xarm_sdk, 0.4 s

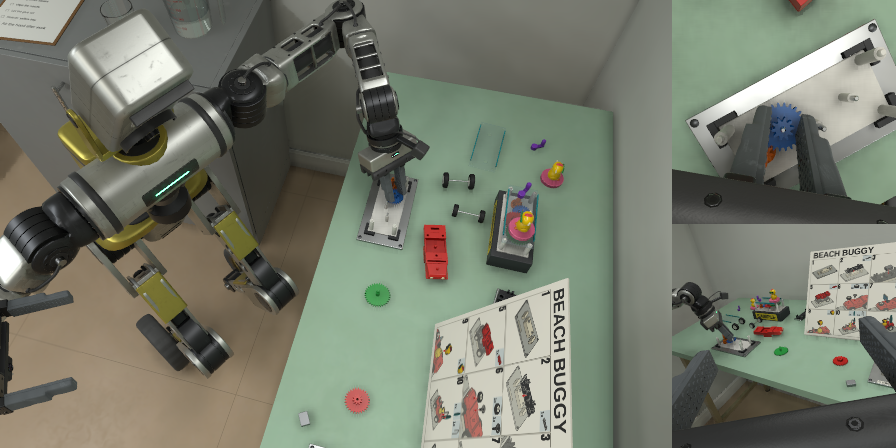R 308 -276 311, 48 87 -7, 87 -48 4, 110. L 359 342 38, 35 -7 -93, -20 -98 0, 21. Base. Camera 718 -197 961, -37 37 -85, 72 69 -1
right.set_servo_cartesian([307.7, -276.0, 311.0, 149.0, -85.3, 92.0])
right.set_gripper_position(850)
left.set_servo_cartesian([358.7, 342.3, 37.6, 179.9, -20.9, -11.5])
left.set_gripper_position(161)
base.move(0.0, 0.0, 0.0)

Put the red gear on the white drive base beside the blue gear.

left.set_servo_cartesian([358.5, 342.4, 50.8, 179.9, -20.8, -11.5])
